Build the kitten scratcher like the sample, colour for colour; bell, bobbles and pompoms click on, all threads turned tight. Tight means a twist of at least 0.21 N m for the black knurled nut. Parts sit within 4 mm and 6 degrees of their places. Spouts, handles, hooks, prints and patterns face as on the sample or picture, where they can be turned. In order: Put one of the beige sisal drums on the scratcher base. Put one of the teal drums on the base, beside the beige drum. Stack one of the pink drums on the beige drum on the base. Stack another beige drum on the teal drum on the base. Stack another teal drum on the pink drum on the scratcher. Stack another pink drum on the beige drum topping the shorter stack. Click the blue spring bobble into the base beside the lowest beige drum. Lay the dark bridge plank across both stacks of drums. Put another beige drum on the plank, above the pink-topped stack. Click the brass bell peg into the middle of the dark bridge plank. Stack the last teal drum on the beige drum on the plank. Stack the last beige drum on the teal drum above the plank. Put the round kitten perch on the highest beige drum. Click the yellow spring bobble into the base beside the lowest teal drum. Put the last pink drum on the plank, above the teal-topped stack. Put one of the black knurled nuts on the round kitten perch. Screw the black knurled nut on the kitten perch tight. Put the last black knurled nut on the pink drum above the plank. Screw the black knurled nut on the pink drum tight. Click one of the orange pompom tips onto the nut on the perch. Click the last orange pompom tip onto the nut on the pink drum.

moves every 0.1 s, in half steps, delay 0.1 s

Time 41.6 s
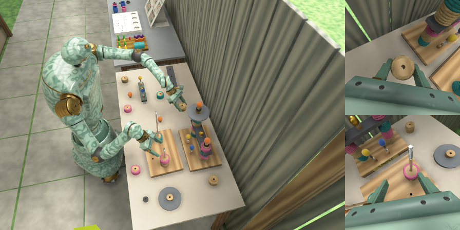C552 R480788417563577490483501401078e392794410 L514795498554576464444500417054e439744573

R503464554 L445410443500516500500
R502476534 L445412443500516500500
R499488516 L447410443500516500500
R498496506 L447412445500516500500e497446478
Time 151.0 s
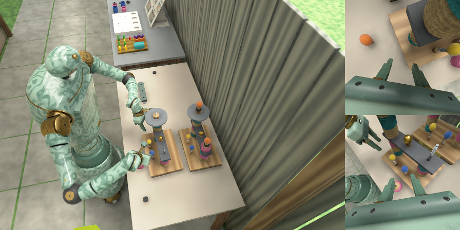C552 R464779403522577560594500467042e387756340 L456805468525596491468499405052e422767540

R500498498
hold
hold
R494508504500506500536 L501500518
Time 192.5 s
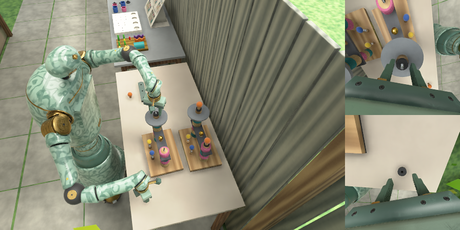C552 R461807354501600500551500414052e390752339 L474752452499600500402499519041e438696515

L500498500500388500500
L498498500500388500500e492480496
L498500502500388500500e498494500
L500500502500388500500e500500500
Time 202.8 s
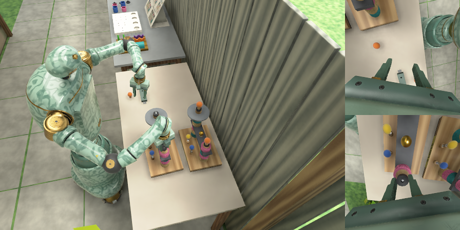C552 R487772407500600500582500557031e430739369 L445770500491599488403493522056e425722574

R498512500500468500500
R498514500500466500500
R498512500500468500500
R496508500500476500500
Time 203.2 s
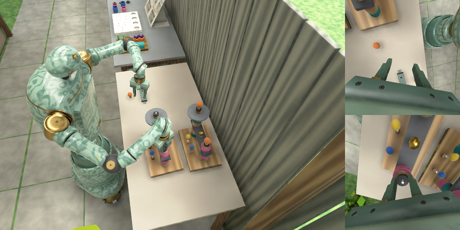C552 R487775407501600500568499574031e429742370 L445770500491599488403493522056e425722574

R496504500500492500500e500496496
R496504500500534500500
R496504500500578500500
R496504500500602500500
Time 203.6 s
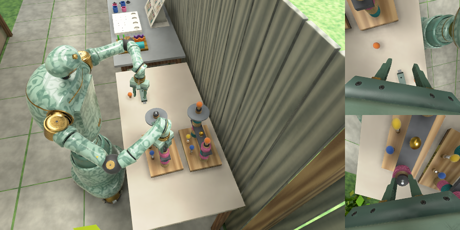C552 R487775407501600500574499567031e429741370 L445770500491599488403493522056e425722574

R498504500502604500500
R498504500502606500500
R498504500500606500500e502484494
R498504500500608500500
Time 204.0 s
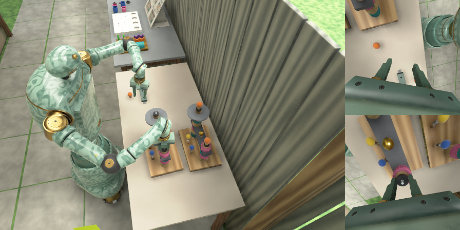C552 R487775407501600500600499499031e429736367 L445770500491599488403493522056e425722574

R498504500500606500500
R498504500500606500500
R498504500500604500500
R498504498500606500500
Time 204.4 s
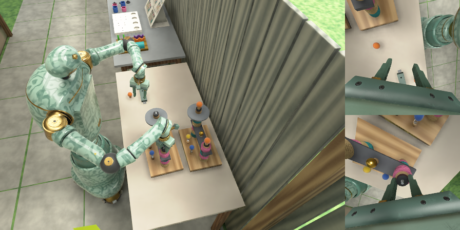C552 R487775407500600500573500431031e430732366 L445770500491599488403493522056e425722574

R500504498500606500500
R500504498500608500500
R500504498500608500500e500488496
R500504498500604500500
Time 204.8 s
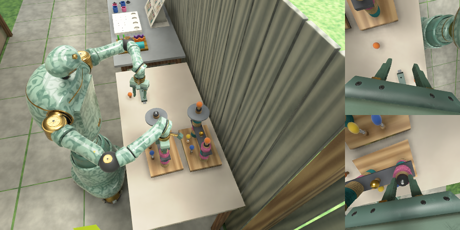C552 R488775407500600500506500400031e430727365 L445770500491599488403493522056e425722574

R498504498500606500500
R498504498500608500500
R498504498500606500500
R498504496500606500500
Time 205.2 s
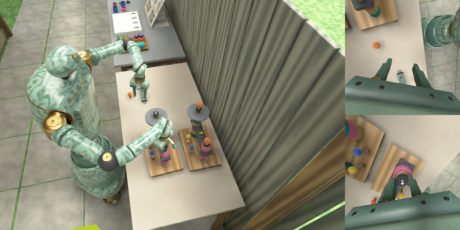C552 R488775408500600501436501423031e430723364 L445770500491599488403493522056e425722574

R498504496500598500500
R498504496500564500500
R498502496500526500500
hold
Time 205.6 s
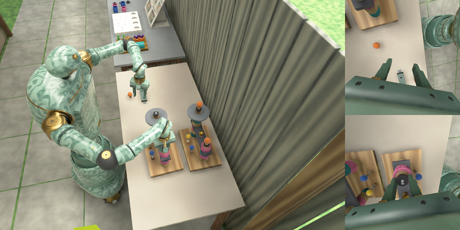C552 R488775408500600501406501467031e430720364 L445770500491599488403493522056e425722574

hold
R498498500
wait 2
R498498498500500500500
R498498500
hold
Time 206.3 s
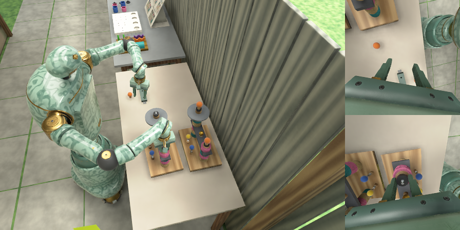C552 R488775408500600501405501468031e430719364 L445770500491599488403493522056e425722574

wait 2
R498498500500500500510
R498500498
R498502496500492500500
R498502498500454500500
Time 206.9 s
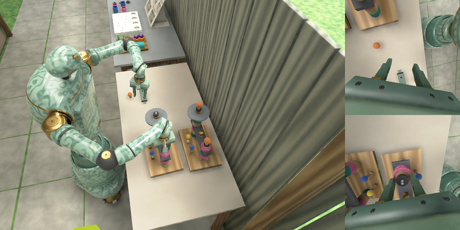C552 R488775407500600501406501467041e430719364 L445770500491599488403493522056e425722574

R500500500500414500500
R500498500500396500500
R498500500500392500500
R498500500500390500500
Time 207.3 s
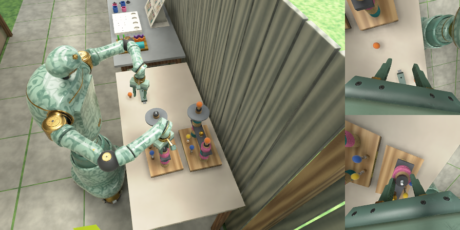C552 R487775407500600501440501420041e430722364 L445770500491599488403493522056e425722574

R500498500498390500500
R500498500500390498500
R498498500500390500500
R498498500500392500500
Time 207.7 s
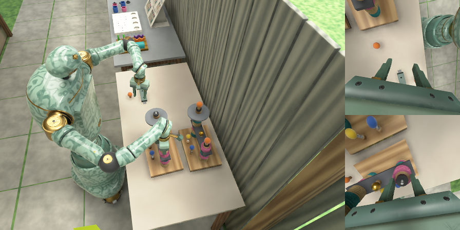C552 R487775407500600500516500401041e430727364 L445770500491599488403493522056e425722574

R500498500500392500500
R500500500500390500500
R500498500500392500500e498528508
R498498502500392498500
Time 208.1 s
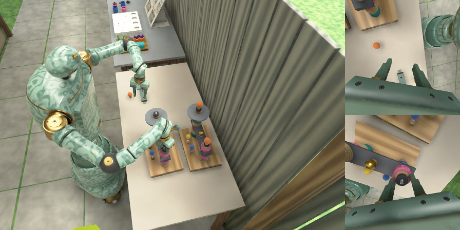C552 R487775407500600500581500442041e429731365 L445770500491599488403493522056e425722574

R498498500500392498500
R500500500498392500500
R500500500498392500500
R498500502500390500500
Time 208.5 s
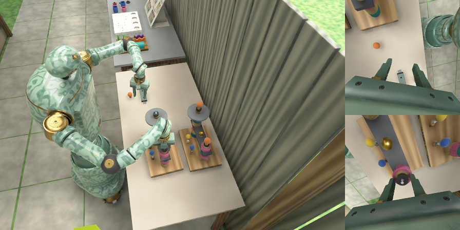C552 R487775407501600500599499516041e429736367 L445770500491599488403493522056e425722574

R498498500500390500500e499528512
R498498500500392500500
R500498500500390500500
R500498500500392498500e500510506
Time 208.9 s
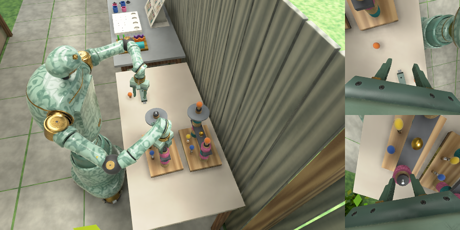C552 R487775407501600501558499581041e429741369 L445770500491599488403493522056e425722574

R498500500500392500500e500500500
R498498500500392500500
R498498500500390500500e500500500
R498500500500390500500e500498498
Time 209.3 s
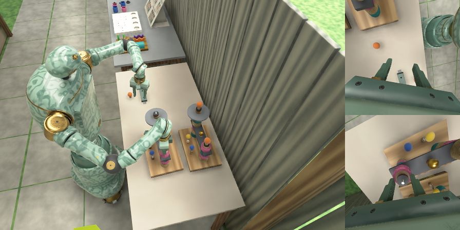C552 R487775407500600501483499599041e429743370 L445770500491599488403493522056e425722574

R500498500500392500500
R500498500500390500500e500500502
R498498500500398500479
R498498500500436500500
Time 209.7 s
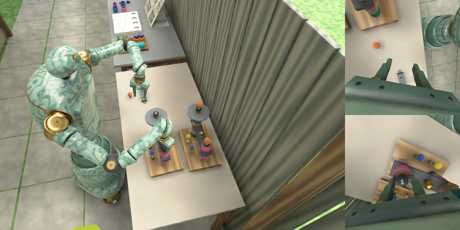C552 R487775407500600501418499557041e429743371 L445770500491599488403493522056e425722574

R498500502502486500500
R498500502500544500500
R498500502500588500500
R498500500500610500500
